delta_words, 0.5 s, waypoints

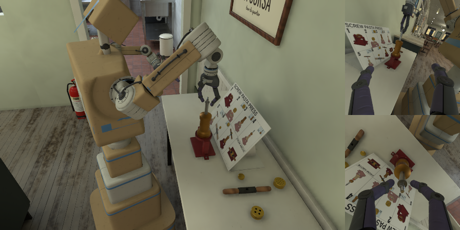R 167 583 882, 0 100 0, -75 0 66, 35, tips 0 -26 146, 0 25 146. L -26 630 1192, 44 18 -88, -82 -33 -47, 126, tips 0 75 146, 0 -74 147. Base. Camera 886, 0 60 80, 100 0 0

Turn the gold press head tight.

R up 8 away 1 ccw 59 open 1i500500500 L right 0 tipaway 0 B500500500
